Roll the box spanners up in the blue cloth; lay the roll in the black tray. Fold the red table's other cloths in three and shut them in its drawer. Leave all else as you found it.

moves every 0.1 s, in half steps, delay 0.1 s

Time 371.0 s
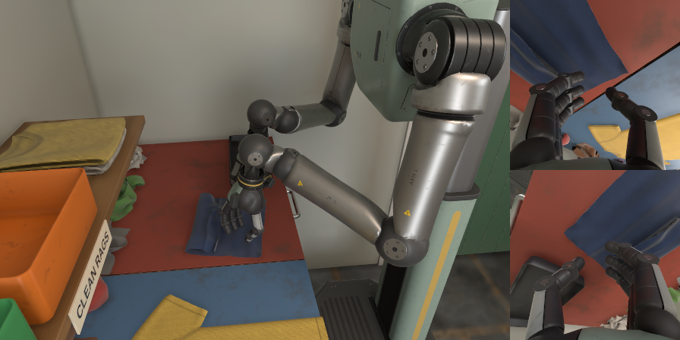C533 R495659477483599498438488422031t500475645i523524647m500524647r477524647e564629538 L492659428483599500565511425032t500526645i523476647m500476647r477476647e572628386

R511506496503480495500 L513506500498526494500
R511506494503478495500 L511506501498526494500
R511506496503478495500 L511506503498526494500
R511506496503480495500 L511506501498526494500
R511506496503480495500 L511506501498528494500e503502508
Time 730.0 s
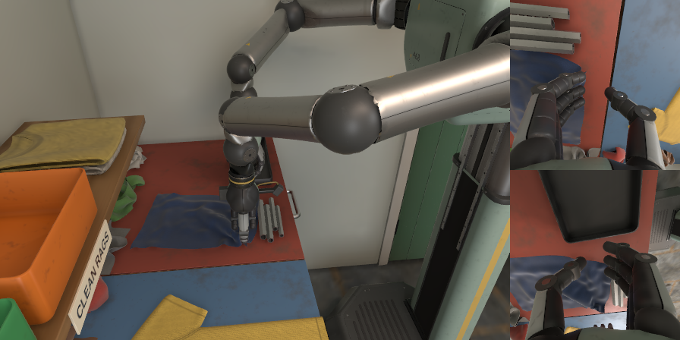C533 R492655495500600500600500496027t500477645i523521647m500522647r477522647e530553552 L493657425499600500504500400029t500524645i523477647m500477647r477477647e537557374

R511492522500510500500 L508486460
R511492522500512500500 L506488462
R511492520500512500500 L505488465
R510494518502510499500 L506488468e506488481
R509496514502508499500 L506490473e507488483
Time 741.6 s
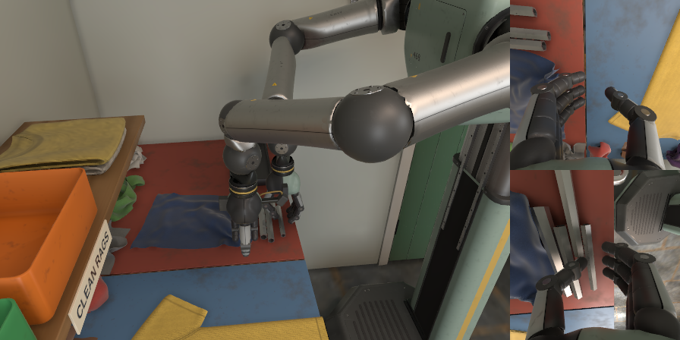C533 R518670458502600500600498505022t500479645i523519647m500519647r477519647e525564523 L495652411500600500504500400030t500525645i523477647m500477647r477477647e541553362

R508504504t500501500
R505502503
hold
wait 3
R502498499t500502500i500499500m500498500r500499500
Rt500505499i500497499m500497499r500497499
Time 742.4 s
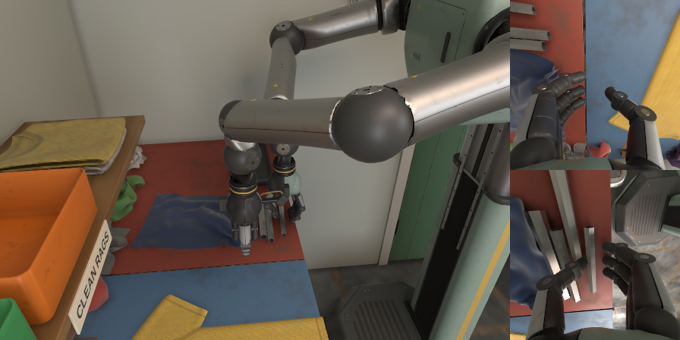C533 R519671459502600500600498505021t500480645i523519647m500519647r477519647e525565524 L495653411500600500504500400030t500525645i523477647m500477647r477477647e541553362

R502500499500502500500m500497499
R501500497t500506498i500496499m500497499r500497499
R499498498500502500500t500505498m500497499r500497499
R499498498i500497500
R500498500501504502500t500505498i500497499m500497499r500497499
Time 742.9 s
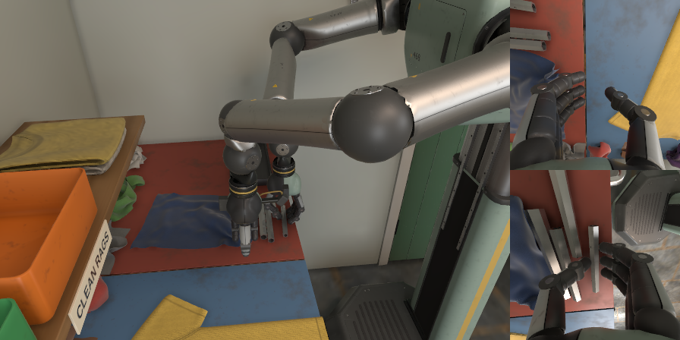C533 R519671458502600500600498504010t500486643i523514646m500514645r477515645e525565523 L495653411500600500504500400030t500525645i523477647m500477647r477477647e541553362

R502498499t500505499m500497500r500497500
R502500499500502500500t500501500m500499500r500499500
R501500497t500499501i500499500r500500501
Rt500499501m500499500
hold
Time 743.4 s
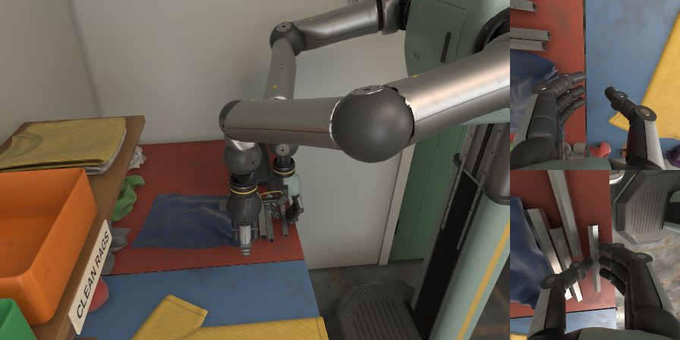C533 R519671458502600500600498502007t500488643i523513645m500513645r477513645e525565523 L495652411500600500504500400030t500525645i523477647m500477647r477477647e541553362

Rt500501500r500499500
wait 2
R501494502
R501490502
R501486502i500499500
R501484502t500502500i500498500m500498500r500499500
R501482502t500502499i500498500r500498500
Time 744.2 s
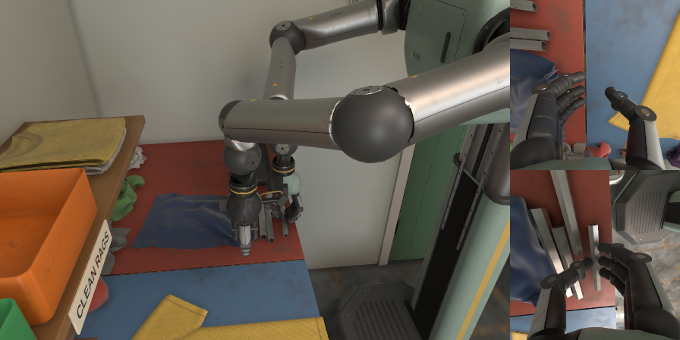C533 R519670458502600500600498502006t500488643i523513645m500512646r477513646e525565523 L495653411500600500504500400030t500525645i523477647m500477647r477477647e541553362

R500484500498502501500t500499502i500500501m500499501r500499501
Rt500498502i500501501m500501501r500501501
R501498502500500500500t500496502i500502501
Rt500499500i500501500r500499500
Rt500503499i500498500m500498500r500498500
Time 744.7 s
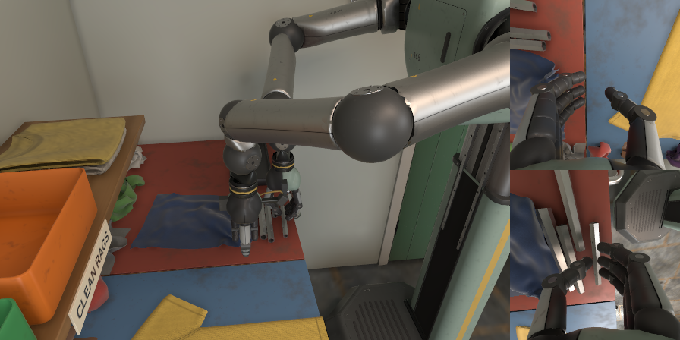C533 R518667458502600500600498501007t500487645i523513646m500512646r477512647e524563524 L495652411500600500504500400030t500525645i523477647m500477647r477477647e541553362

R502498499t500503499
R502498499499500498500t500501500i500499500m500500499r500500499
R504498499499500496500t500495501i500503500m500504500r500504500
R504500499501500496500t500497501i500501500m500502500r500502500
R503500497500500494500t500495501i500504501m500504501r500504501
R503502497500500494500t500498500i500501500m500501500r500501500
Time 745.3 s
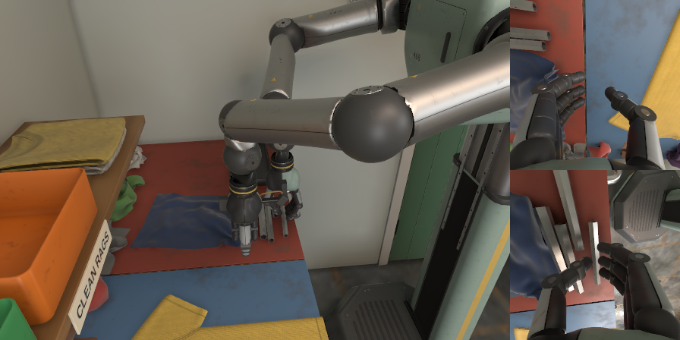C533 R519667457505600500600496501009t500486645i523513646m500513646r477513646e524564523 L495652411500600500504500400030t500525645i523477647m500477647r477477647e541553362

R501504497501500496500t500495500i500504500m500504500r500504500
R503506497501500496500t500495500i500504500m500505500r500505500
R502510499i500504500r500504500
R503512501
R503512501
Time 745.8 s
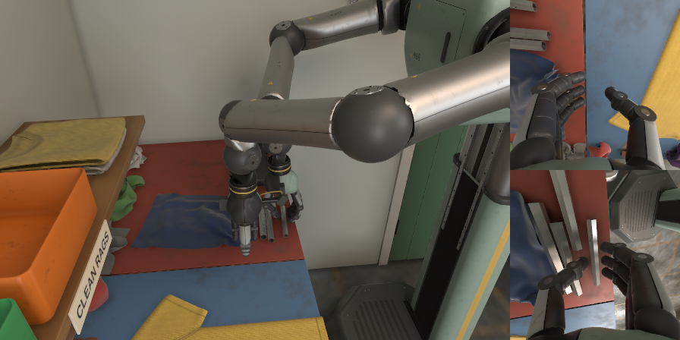C533 R519669456509600500600491501019t500481645i523517647m500518646r477518646e525565521 L495653411500600500504500400030t500525645i523477647m500477647r477477647e541553362

R503512501
hold
hold
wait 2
R503502501t500504499i500498499m500498499r500498499
R504502501t500507498i500496499m500496499r500496499
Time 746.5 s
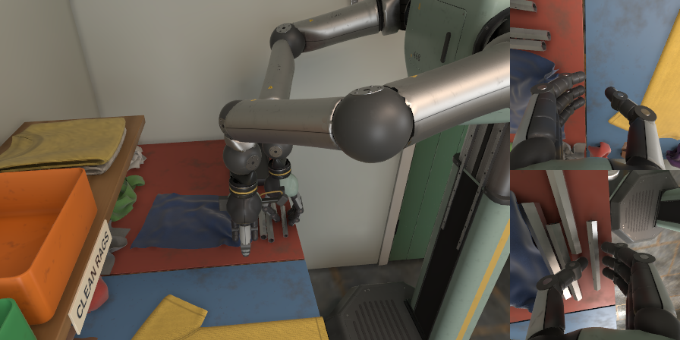C533 R519671456508600500600492501020t500481645i523518646m500518646r477518646e525566521 L495652411500600500504500400030t500525645i523477647m500477647r477477647e541553362

R506500500t500511496i500494498m500494498r500494498
Rt500507497i500496499m500496499r500496499
R504498501t500508497i500495499m500496499r500496499
R505498503t500502500i500498500m500499500r500499500
Rt500498502i500500501m500500501r500501501
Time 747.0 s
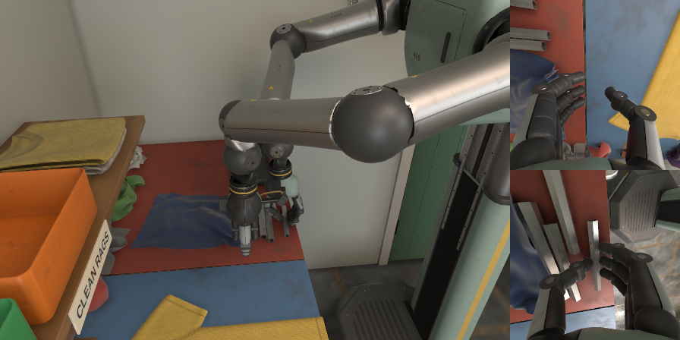C533 R520671456508600500600492501007t500489642i523513645m500513645r477513645e525566521 L495653411500600500504500400030t500525645i523477647m500477647r477477647e541553362

R503500501t500498501i500499500r500500501
R503502501t500500501
Rm500499500r500499500
hold
Rt500502500r500499500
hold
Ri500498500m500498500r500498500
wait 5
R503498501
hold
R501496502t500503499i500498499
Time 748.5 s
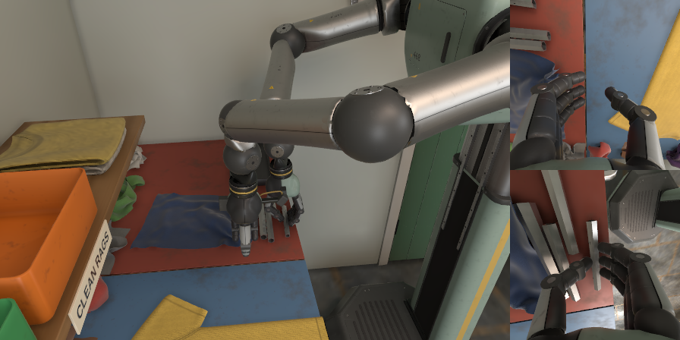C533 R520671456508600500600492501008t500487644i523513646m500513646r477513646e525566521 L495653411500600500504500400030t500525645i523477647m500477647r477477647e541553362

R501492502
R503488501
R503488501i500498500m500498499r500498499
R503488501
R503488501t500502499i500498500m500498499r500498499
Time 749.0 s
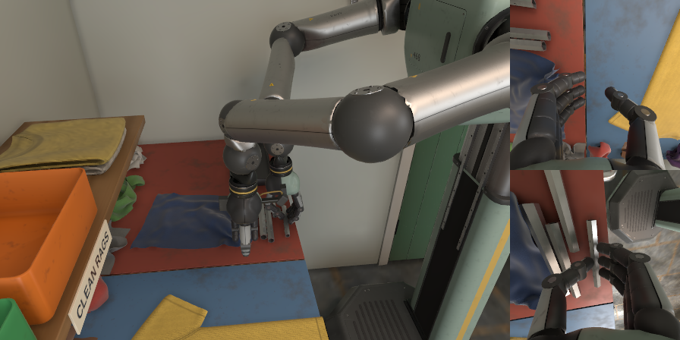C533 R520669457508600500600492501004t500490643i523511646m500511646r477511646e525565522 L495652411500600500504500400030t500525645i523477647m500477647r477477647e541553362

R502490499t500498502i500500501m500500501r500500501
Rt500500501i500500501m500500501r500500501
Rt500505498i500498499m500498499r500498499
Rt500497501i500501500m500501500r500501500
R503496501
R503492501499500503500m500502501r500502501
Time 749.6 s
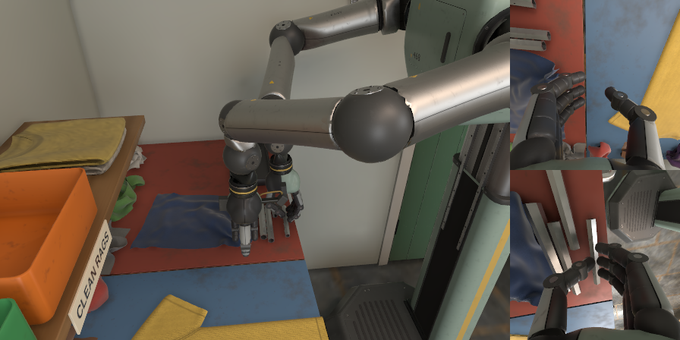C533 R520668456509600500600491501002t500490643i523510646m500511646r477511646e525564522 L495652411500600500504500400030t500525645i523477647m500477647r477477647e541553362

R502488499500500506500
R502486499501500508500
R504486499500500506500
R502486499500500506500
R502486499500500506500
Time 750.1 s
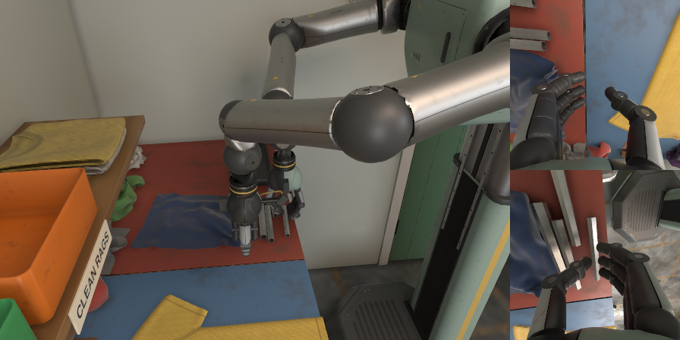C533 R520665456503600500600497501008t500487645i523511646m500512646r477512646e524563523 L495652411500600500504500400030t500525645i523477647m500477647r477477647e541553362

R502488499500500506500
hold
hold
R503498501
Rt500495502i500508503m500505502r500508503
Rt500480506i500533506m500522506r500532506
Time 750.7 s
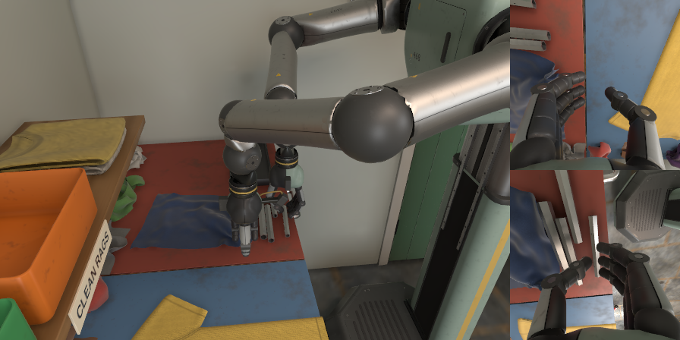C533 R520663456500600500600500501009t500486645i523513647m500513647r477513647e524562523 L495653411500600500504500400030t500525645i523477647m500477647r477477647e541553362

Rt500460506i500560500m500539505r500559500
Rt500452502i500576484m500552499r500576484
Rt500455496i500561478r500561478
Rt500469493m500527494
Ri500515489r500516488
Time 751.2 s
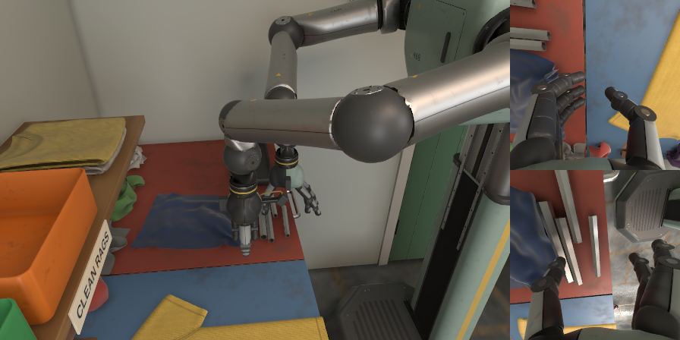C533 R520663456500600500600500501110t500437649i523592637m500565649r477593637e524562523 L495652411500600500504500400030t500525645i523477647m500477647r477477647e541553362

Rt500492497i500506495
Rt500497498m500500499
Rt500498499m500500499r500501499
Rt500500499i500501499m500499500
Rm500499500
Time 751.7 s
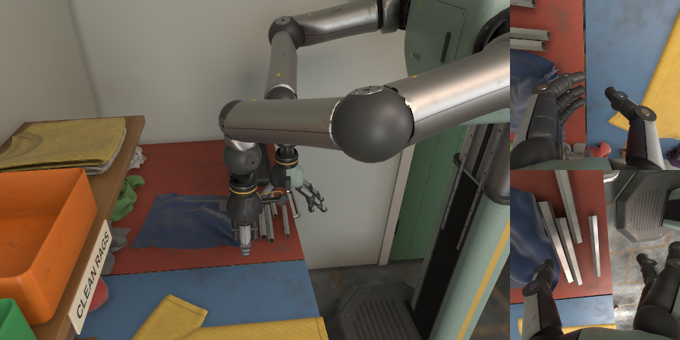C533 R520663456500600500600500501126t500427645i523602629m500572646r477602629e524562523 L495652411500600500504500400030t500525645i523477647m500477647r477477647e541553362

Rt500501500
Rt500503500m500498500
R503500501t500505502i500499501m500493502r500499501
Rt500502500i500501500m500498500r500501500
Rt500502501i500500501m500496501r500500501
Rt500498499m500502499
Rt500501500m500499500r500499500
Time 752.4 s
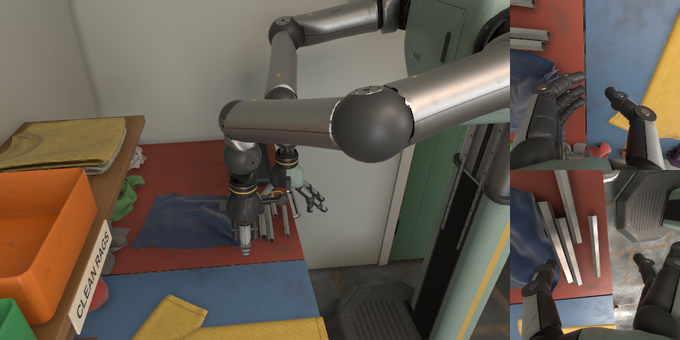C533 R520663456500600500600500501119t500430646i523603629m500567647r477602629e524562523 L495652411500600500504500400030t500525645i523477647m500477647r477477647e541553362

Rt500505501i500498501m500492502r500498502
Rt500501500i500501499m500499500r500501499
Rt500501500m500499500
Rt500506501i500502498m500493501r500499501
Rt500500499i500503497m500501499r500502498
